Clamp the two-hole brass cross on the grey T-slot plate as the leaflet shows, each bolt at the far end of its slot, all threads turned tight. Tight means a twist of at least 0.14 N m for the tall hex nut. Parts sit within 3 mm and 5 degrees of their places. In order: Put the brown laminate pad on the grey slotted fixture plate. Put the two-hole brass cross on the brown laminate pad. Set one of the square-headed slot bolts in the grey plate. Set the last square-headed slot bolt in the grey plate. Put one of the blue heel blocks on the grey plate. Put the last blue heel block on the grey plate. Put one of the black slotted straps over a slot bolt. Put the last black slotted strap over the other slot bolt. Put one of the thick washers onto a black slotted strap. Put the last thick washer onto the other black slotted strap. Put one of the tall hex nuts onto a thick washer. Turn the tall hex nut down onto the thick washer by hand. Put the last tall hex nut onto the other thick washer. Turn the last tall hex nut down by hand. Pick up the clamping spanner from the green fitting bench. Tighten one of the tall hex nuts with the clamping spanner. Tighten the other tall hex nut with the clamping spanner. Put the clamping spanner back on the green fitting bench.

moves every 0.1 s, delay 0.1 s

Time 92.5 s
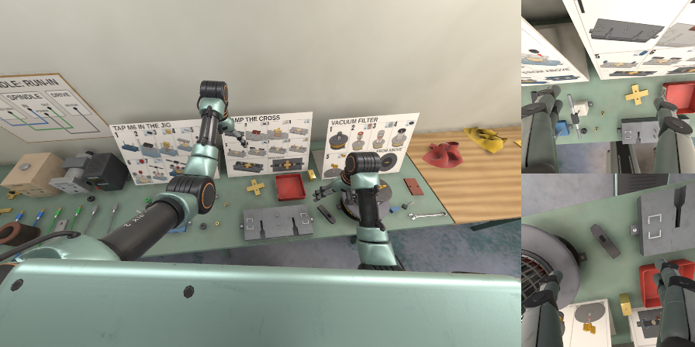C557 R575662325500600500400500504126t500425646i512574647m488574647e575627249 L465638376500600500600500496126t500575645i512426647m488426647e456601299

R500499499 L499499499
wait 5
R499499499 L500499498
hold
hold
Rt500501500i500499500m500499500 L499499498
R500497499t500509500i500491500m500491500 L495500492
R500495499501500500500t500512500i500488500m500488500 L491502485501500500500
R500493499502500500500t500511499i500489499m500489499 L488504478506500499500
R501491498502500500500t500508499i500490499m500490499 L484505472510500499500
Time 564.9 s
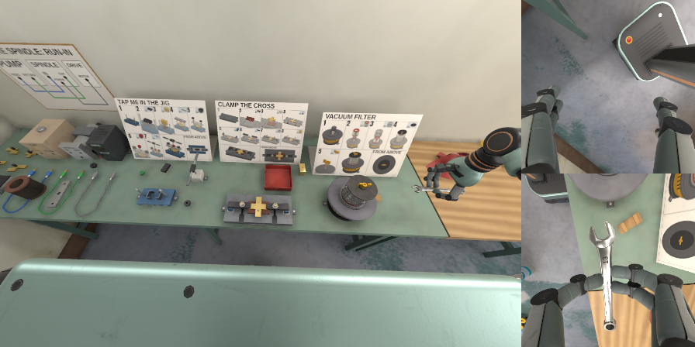C557 R651637320500600500508500600008t500486630i512511631m488510631e634578242 L417694251500600500574500433126t500575645i512426647m488426647e396592188

R513551485
R514551485
R514550485
R512546486
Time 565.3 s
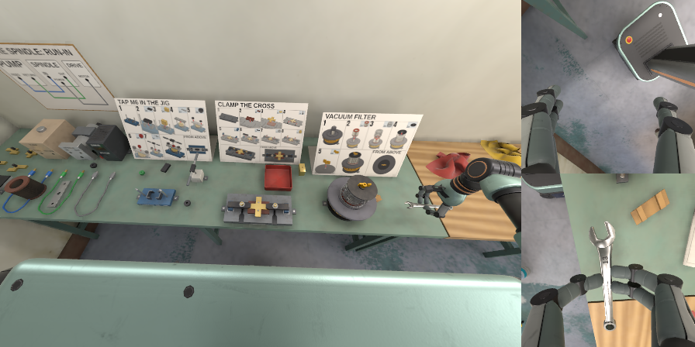C557 R657660313499600500508500600008t500485630i512511631m488510631e630587240 L417694251500600500574500433126t500575645i512426647m488426647e396592189

R510537489
R507526492t500511493m500491495
R504518494
R502512496
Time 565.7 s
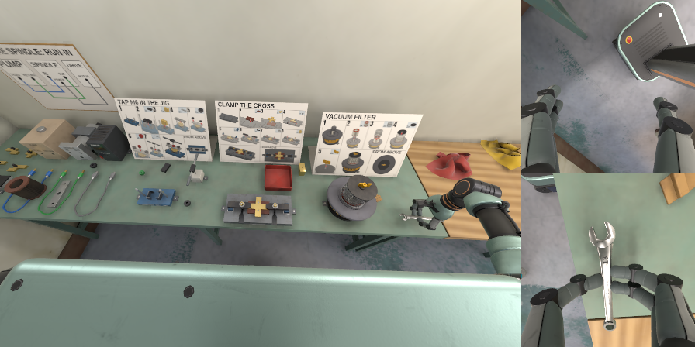C557 R662677308499600500508500600008t500485630i512511631m488510631e624596242 L417694251500600500574500433126t500575645i512426647m488426647e396592188

R501509498500499499500
R500507500
R499504500
hold
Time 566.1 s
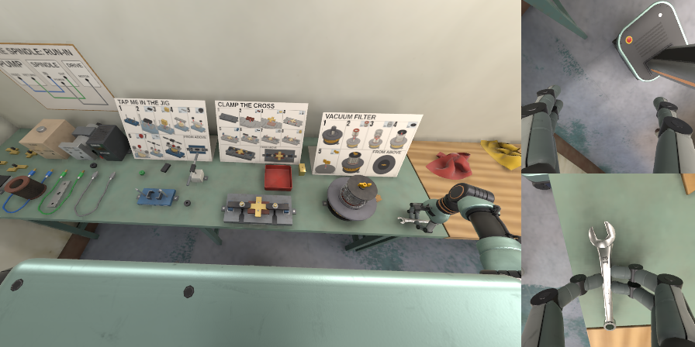C557 R663683307500600500507500600008t500485630i512511631m488510631e622598244 L417694251500600500574500433126t500575645i512426647m488426647e396592189

hold
hold
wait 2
R500499500
R501499500500501500500
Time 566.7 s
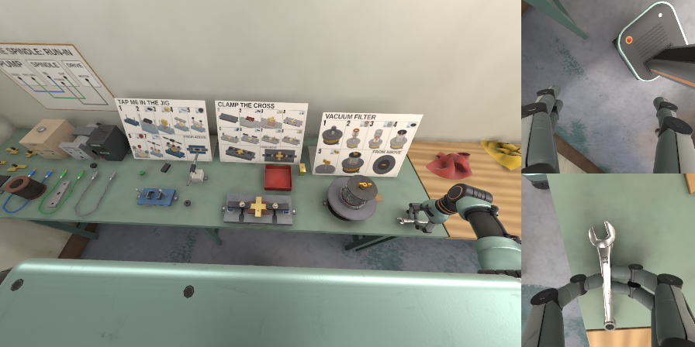C557 R663683307500600500507500600008t500485630i512511631m488510631e622598244 L417694251500600500574500433126t500575645i512426647m488426647e396592188

R501500500
R500502500
R499503500
R499503500
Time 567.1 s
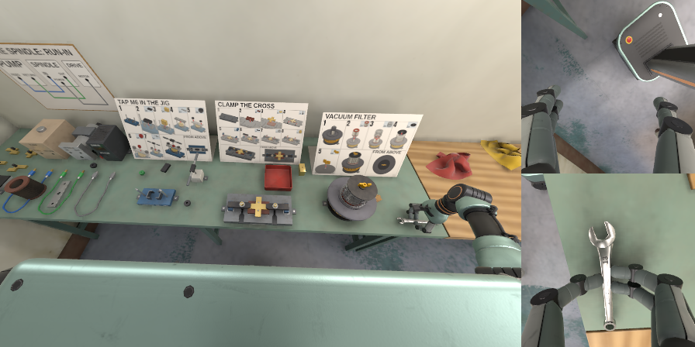C557 R663684308500600500508500600008t500485630i512511631m488510631e621599245 L417694251500600500574500433126t500575645i512426647m488426647e396592188

R499503500
R499503499
R499503499
R500503499
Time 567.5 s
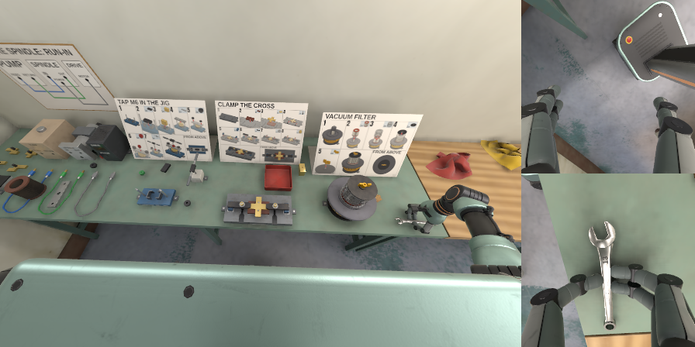C557 R663686308500600500508500600008t500485630i512511631m488510631e621600246 L417694251500600500574500433126t500575645i512426647m488426647e396592188

R499499499
hold
R500499500
Rt500512492i500492496m500492495
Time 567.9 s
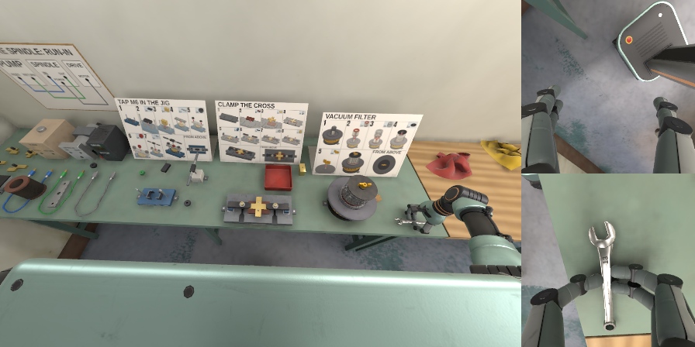C557 R663686308500600500508500600008t500485630i512511631m488510631e621600246 L418694251500600500574500433126t500575645i512426647m488426647e396592189

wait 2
Rt500510493m500492496
Rt500505497i500496498m500497498
Rt500499500i500501500m500501500
Rt500498500i500502500m500502500
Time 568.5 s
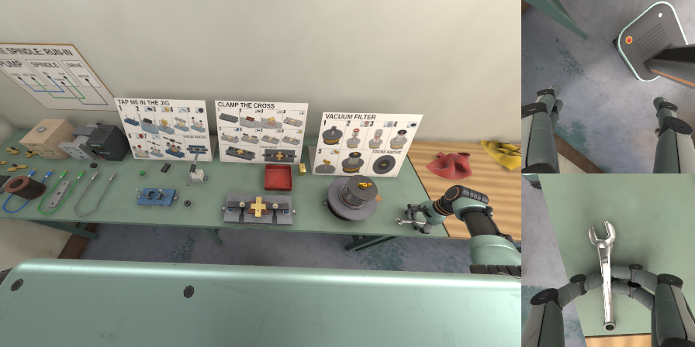C557 R663686308500600500508500600008t500485630i512511631m488510631e620600246 L417694251500600500574500433126t500575645i512426647m488426647e396592188

Rt500496500i500503500m500503500
Rt500494500i500507500m500507500
Rt500490501i500512500m500512500
hold
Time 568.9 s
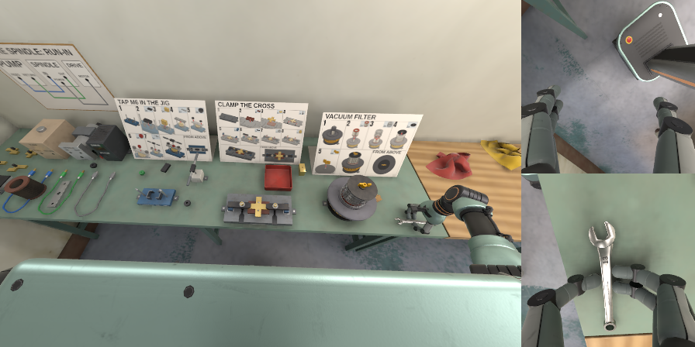C557 R663686308500600500508500600015t500482630i512514631m488514631e620600246 L417694251500600500574500433126t500575645i512426647m488426647e396592188

Rt500496500
Rt500499499
hold
hold
hold
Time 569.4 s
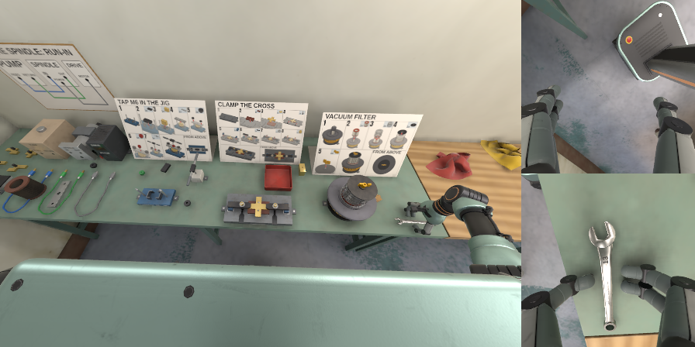C557 R663686308500600500508500600032t500475630i512524631m488524631e620600246 L417694251500600500574500433126t500575645i512426647m488426647e396592188

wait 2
R500495500
R500491500
R500484499501499500500
R499478499
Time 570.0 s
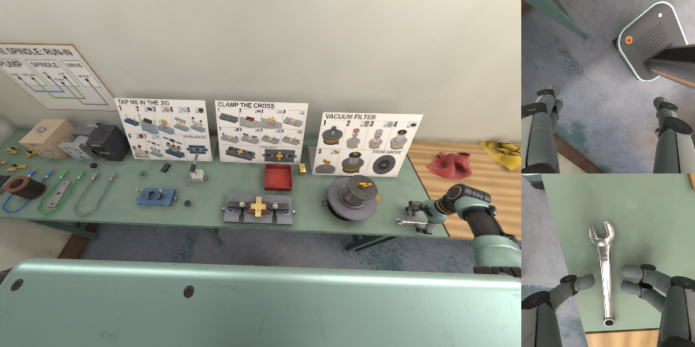C557 R663684308500600500508500600032t500475630i512524631m488524631e621599246 L417694251500600500574500433126t500575645i512426647m488426647e396592188

R500469499500500500500
R500463499
R499463499
R498467500
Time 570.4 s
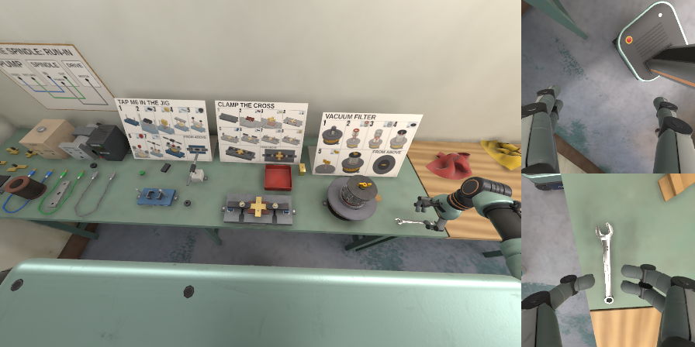C557 R663670308501600500508500600032t500475630i512524631m488524631e627591240 L417694251500600500574500433126t500575645i512426647m488426647e396592189

R499474500
R499483500
R499490500
hold
